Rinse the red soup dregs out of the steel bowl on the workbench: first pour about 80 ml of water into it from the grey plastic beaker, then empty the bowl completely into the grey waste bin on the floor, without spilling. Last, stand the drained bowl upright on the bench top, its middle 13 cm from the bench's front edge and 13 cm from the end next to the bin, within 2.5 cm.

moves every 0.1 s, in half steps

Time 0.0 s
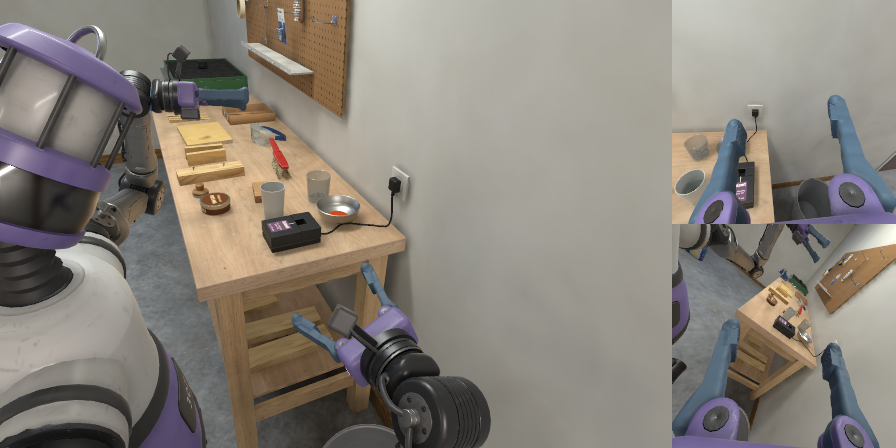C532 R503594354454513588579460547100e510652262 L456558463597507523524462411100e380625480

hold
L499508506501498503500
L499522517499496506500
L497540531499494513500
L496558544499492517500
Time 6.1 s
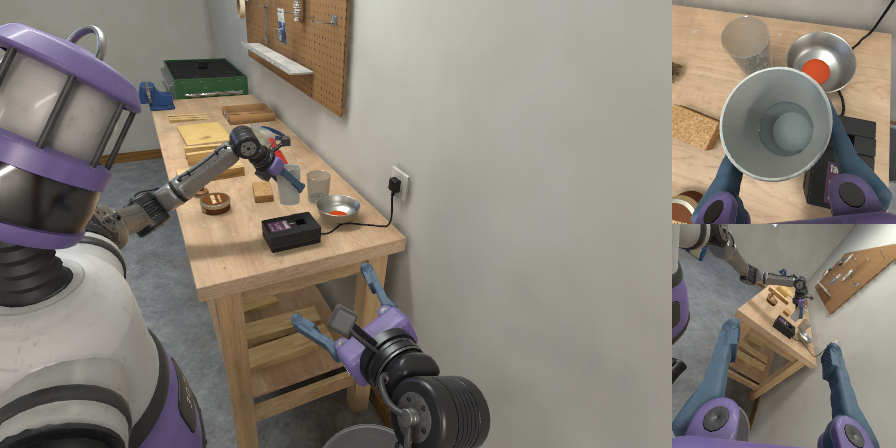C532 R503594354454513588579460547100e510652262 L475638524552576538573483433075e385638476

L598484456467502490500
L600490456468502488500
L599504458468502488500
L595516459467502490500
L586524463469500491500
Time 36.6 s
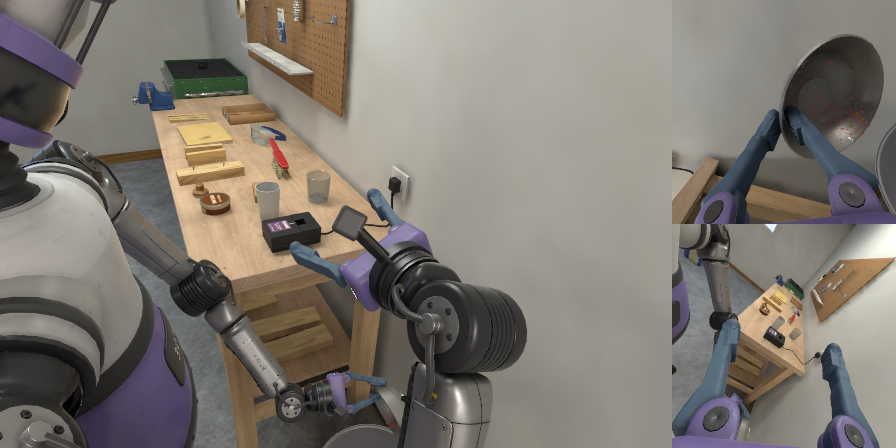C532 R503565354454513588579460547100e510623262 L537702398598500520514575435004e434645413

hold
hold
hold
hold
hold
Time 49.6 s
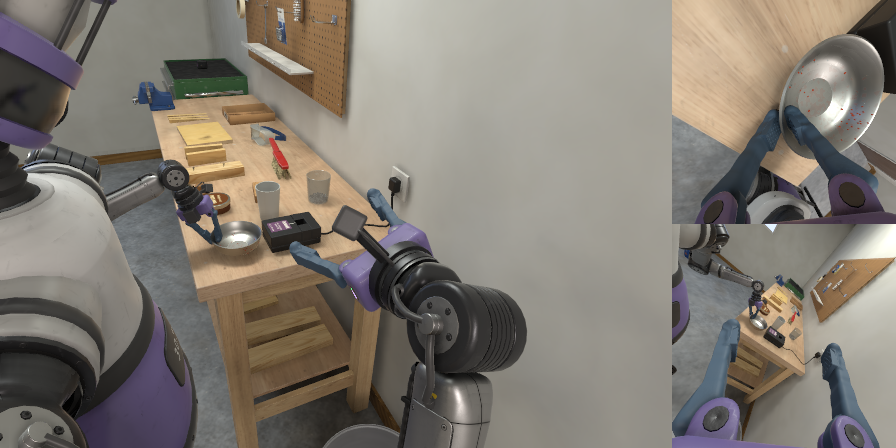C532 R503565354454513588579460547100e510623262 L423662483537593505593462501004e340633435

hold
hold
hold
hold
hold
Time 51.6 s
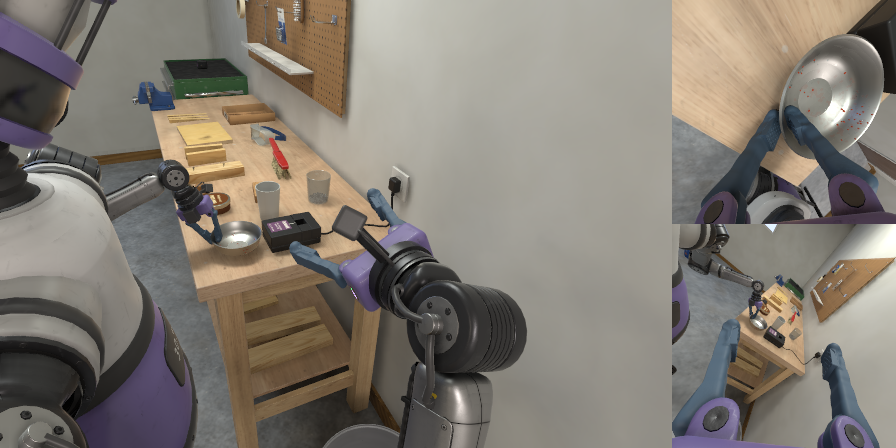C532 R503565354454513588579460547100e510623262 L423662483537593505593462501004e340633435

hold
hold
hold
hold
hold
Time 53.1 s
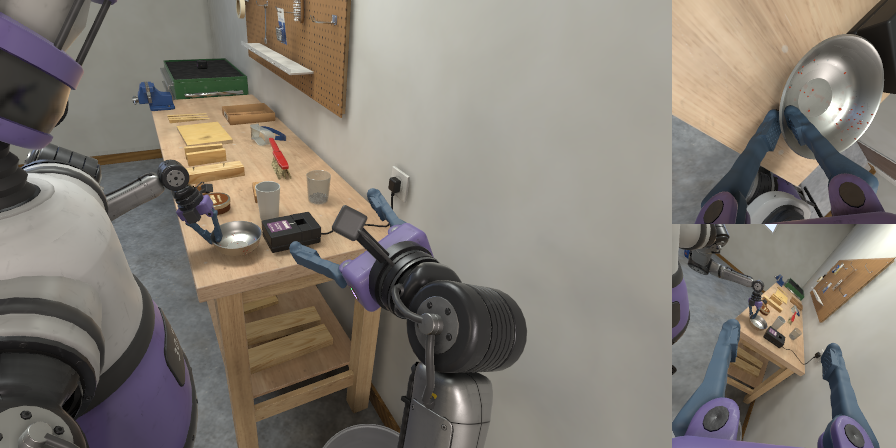C532 R503565354454513588579460547100e510623262 L423662483537593505593462501004e340633435

hold
hold
hold
hold
hold
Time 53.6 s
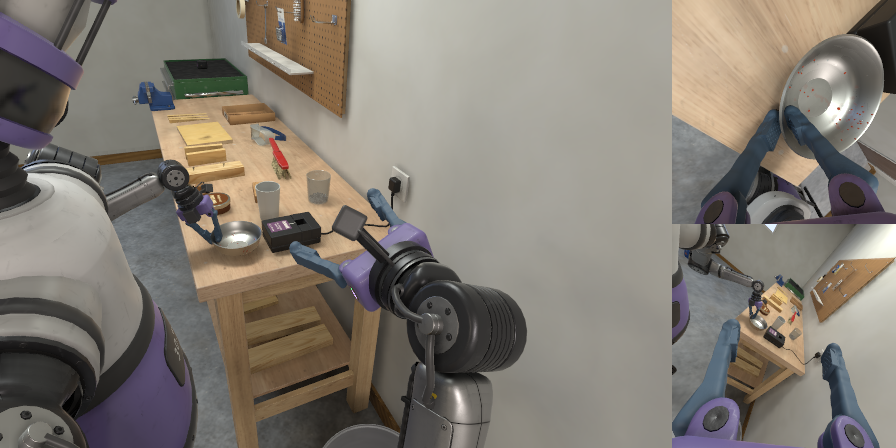C532 R503565354454513588579460547100e510623262 L423662483537593505593462501004e340633435

hold
hold
hold
hold
L500500500500500500534
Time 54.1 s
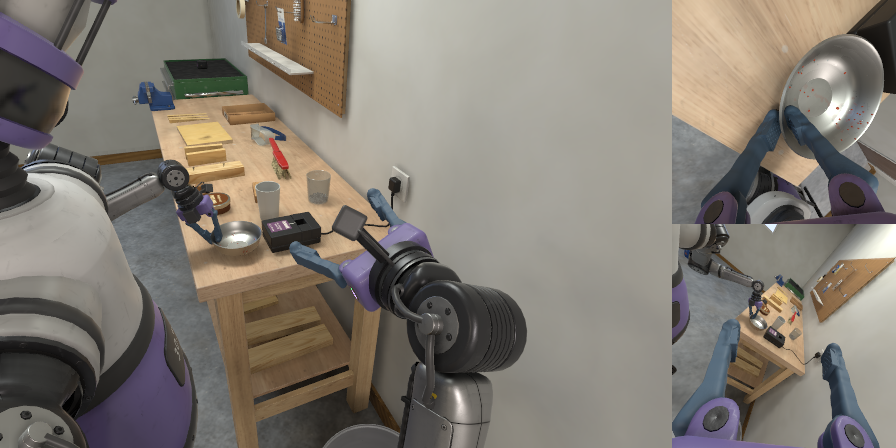C532 R503565354454513588579460547100e510623262 L423662483537593505593462501004e340633435

hold
hold
hold
hold
hold
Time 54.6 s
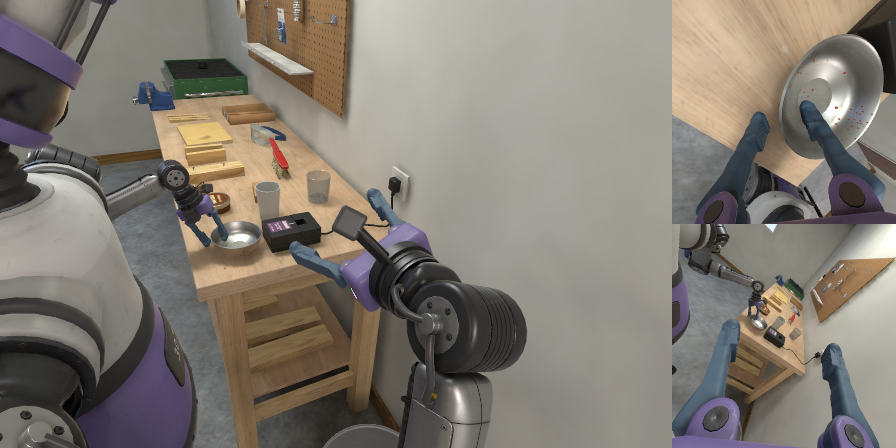C532 R503565354454513588579460547100e510623262 L423662483537593505593462501040e340633435

L498496499
L494486499
L490474498
L486460498
L486446498
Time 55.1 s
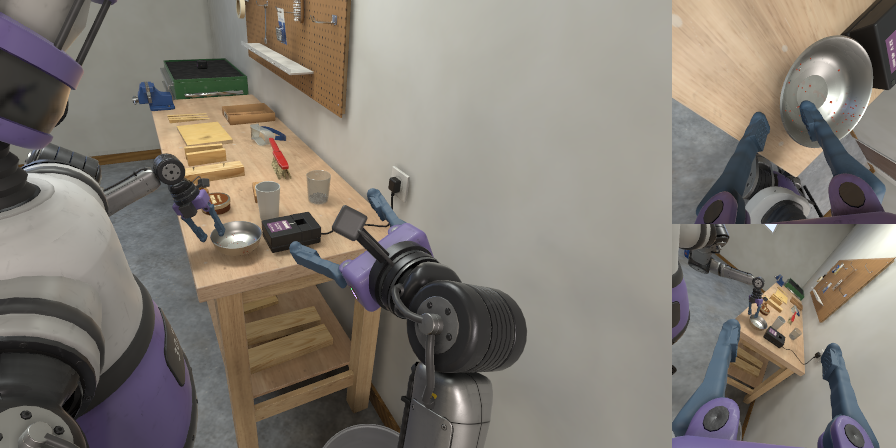C532 R503565354454513588579460547100e510623262 L421657483537593505593462501040e339631435

L486436498e502490516
L487432499e505490519
L491434500e494472528
L494440499e486458533
L496454498e491470526
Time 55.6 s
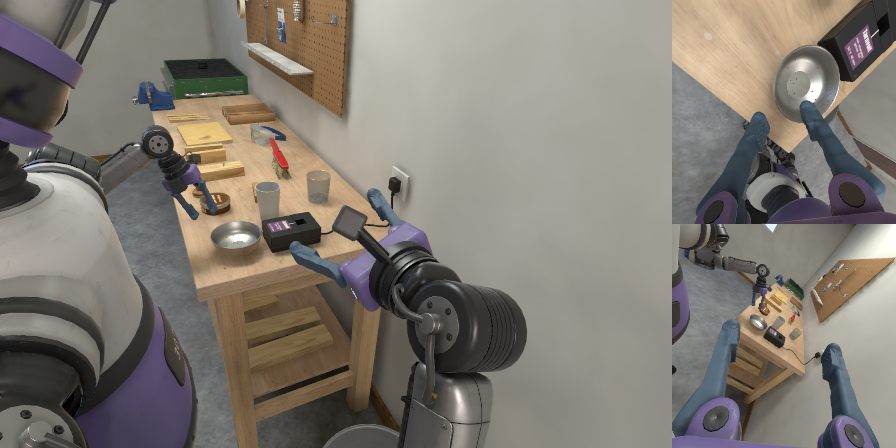C532 R503565354454513588579460547100e510623262 L418639483537593506593462501040e337625441

L498470499
hold
L500498500
hold
L500500500
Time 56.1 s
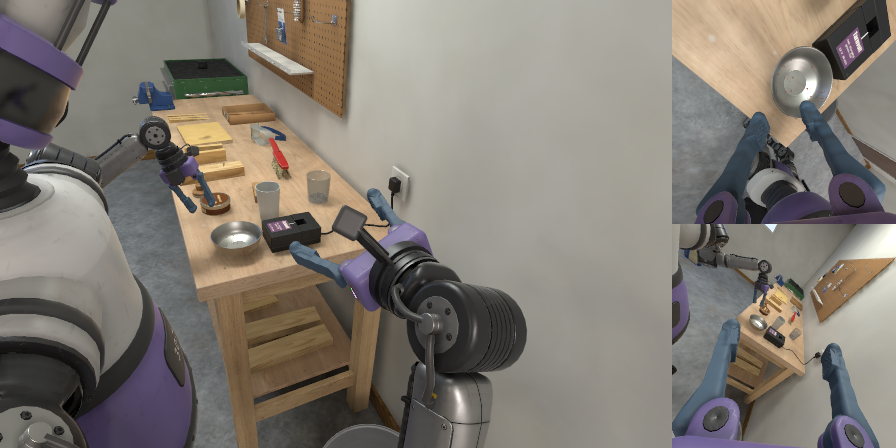C532 R503565354454513588579460547100e510623262 L418635482537593505593462501040e337623443

hold
hold
hold
hold
hold
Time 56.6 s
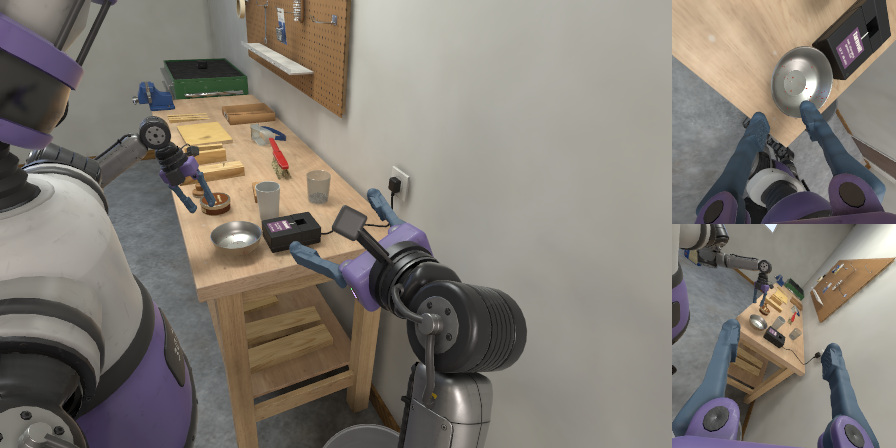C532 R503565354454513588579460547100e510623262 L418635482537593505593462501040e337623443

hold
hold
hold
hold
hold
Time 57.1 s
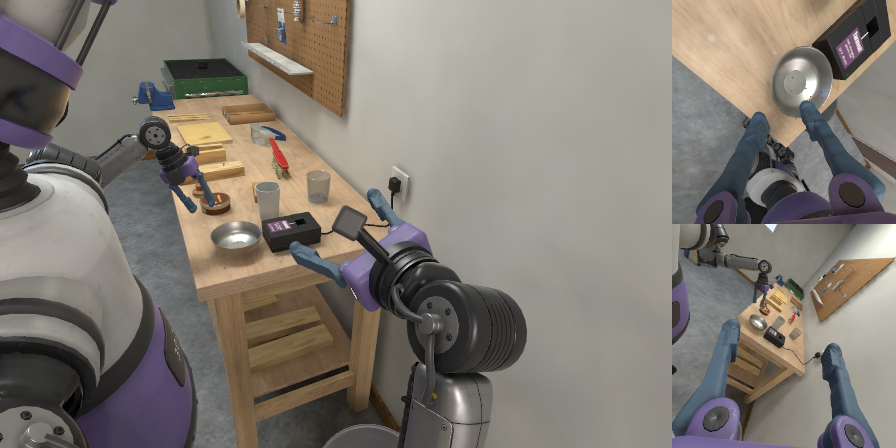C532 R503565354454513588579460547100e510623262 L418635482537593505593462501040e337623443

hold
hold
hold
hold
hold
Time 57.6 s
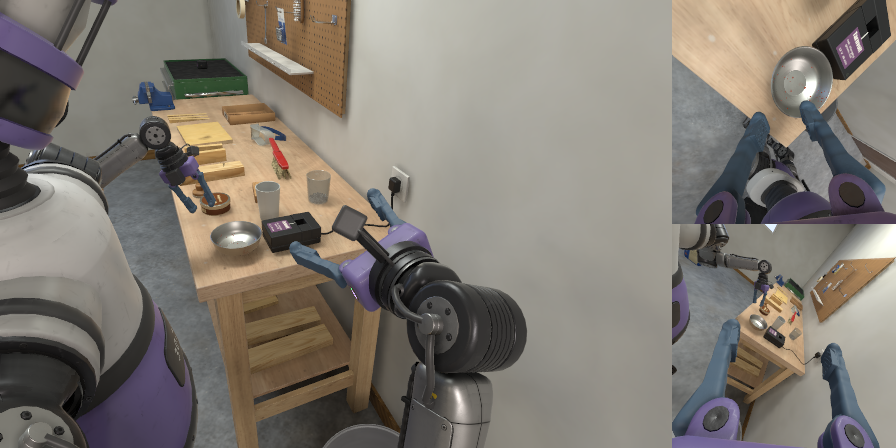C532 R503565354454513588579460547100e510623262 L418635482537593505593462501040e337623443

hold
hold
hold
hold
hold
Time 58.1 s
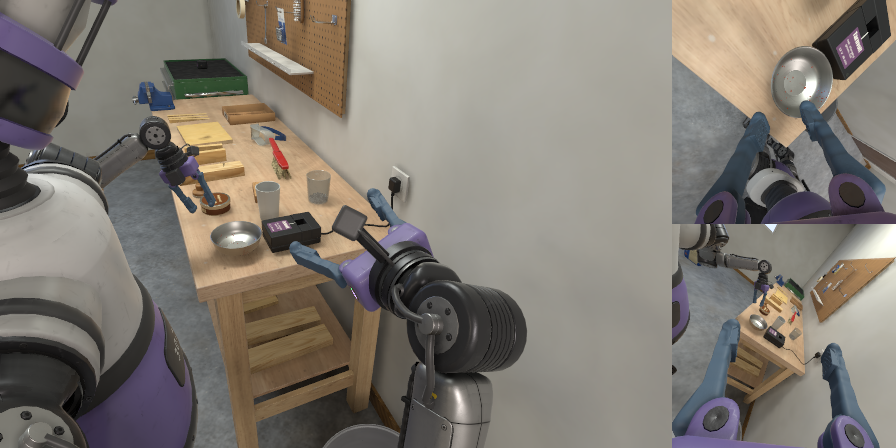C532 R503565354454513588579460547100e510623262 L418635482537593505593462501040e337623443

hold
hold
hold
hold
hold
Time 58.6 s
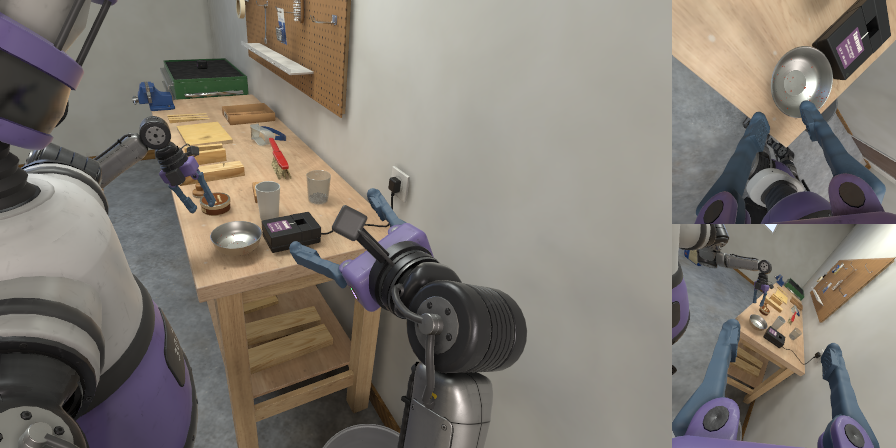C532 R503565354454513588579460547100e510623262 L418635482537593505593462501040e337623443

hold
hold
hold
hold
hold
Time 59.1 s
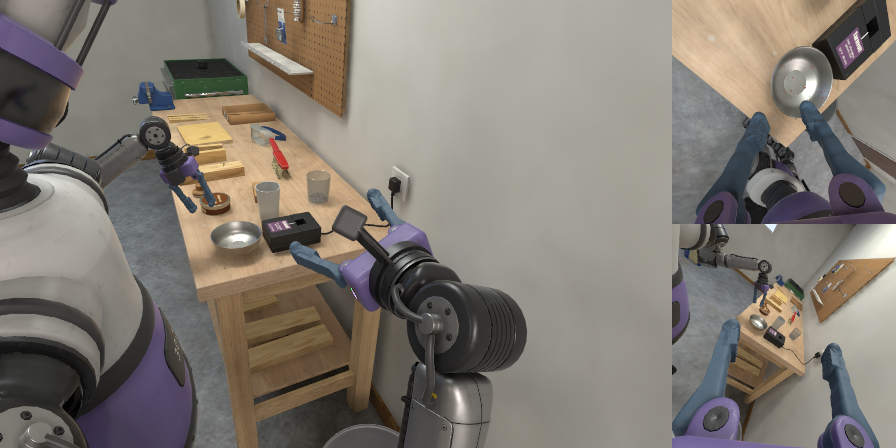C532 R503565354454513588579460547100e510623262 L418635482537593505593462501040e337623443

hold
hold
hold
hold
hold
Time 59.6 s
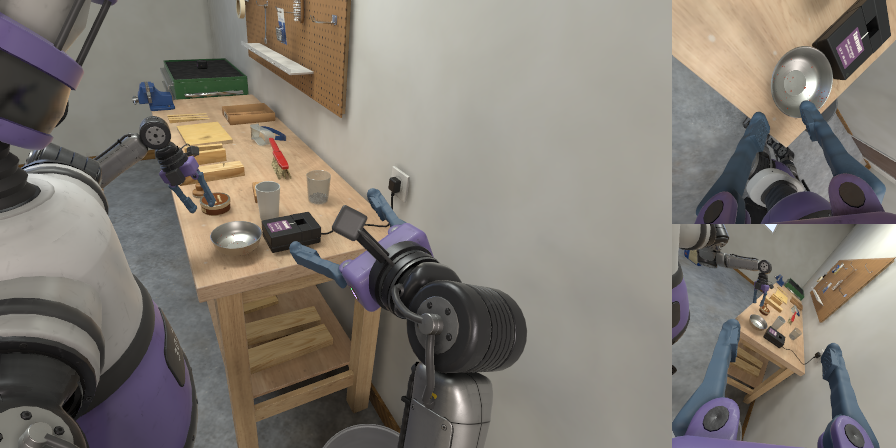C532 R503565354454513588579460547100e510623262 L418635482537593505593462501040e337623443

hold
hold
hold
hold
hold
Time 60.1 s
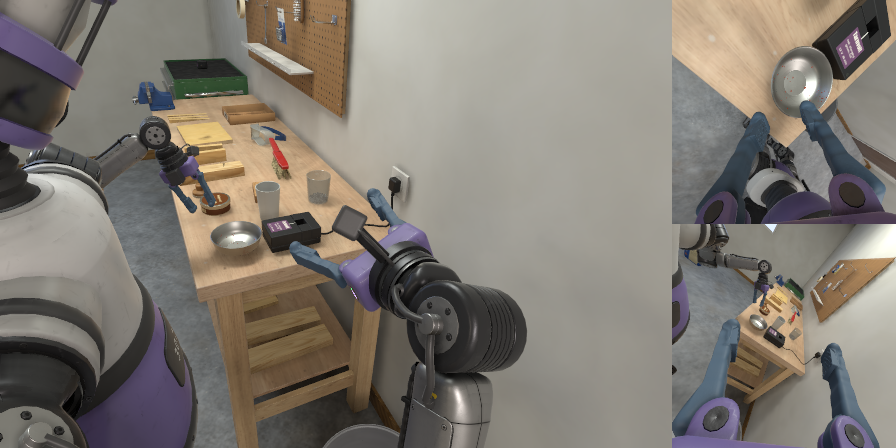C532 R503565354454513588579460547100e510623262 L418635482537593505593462501040e337623443

hold
hold
hold
hold
hold
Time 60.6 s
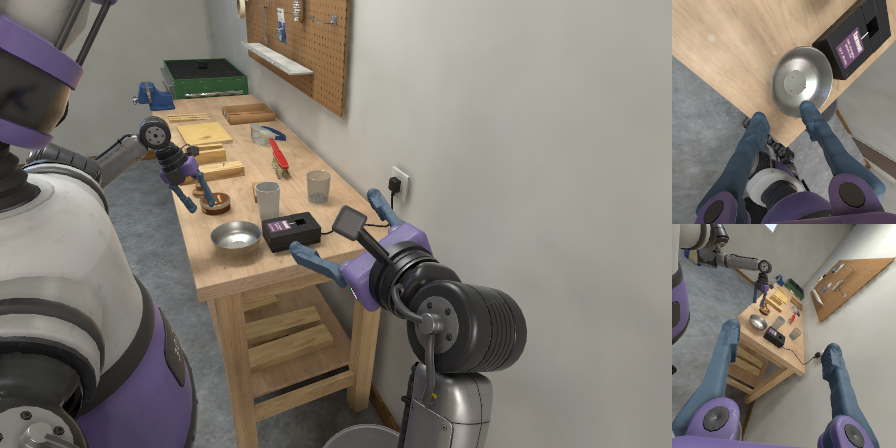C532 R503565354454513588579460547100e510623262 L418635482537593505593462501040e337623443

hold
hold
hold
hold
hold
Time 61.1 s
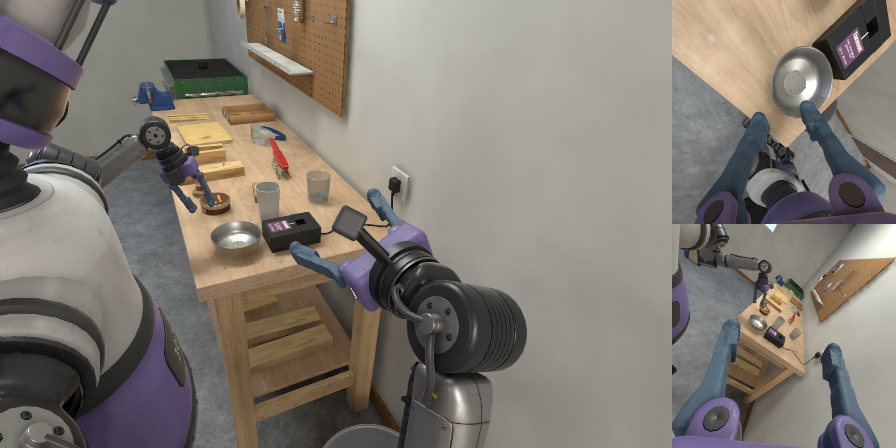C532 R503565354454513588579460547100e510623262 L418635482537593505593462501040e337623443

hold
hold
hold
hold
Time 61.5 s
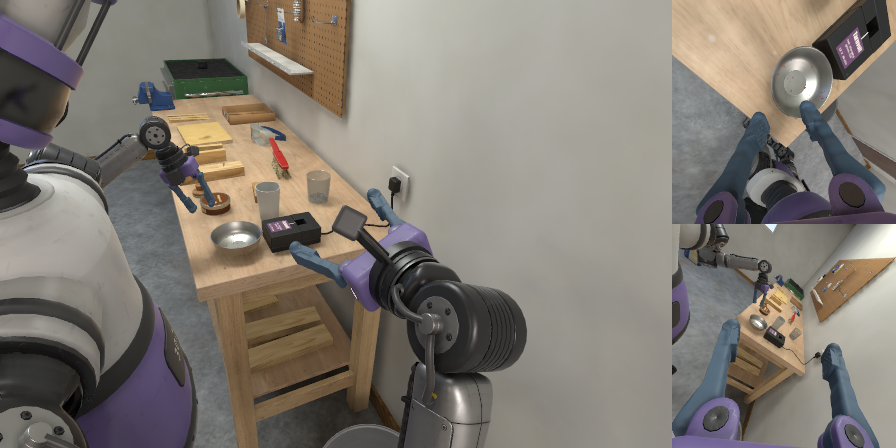C532 R503565354454513588579460547100e510623262 L418635482537593505593462501040e337623443

hold
hold
hold
hold
hold
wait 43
done
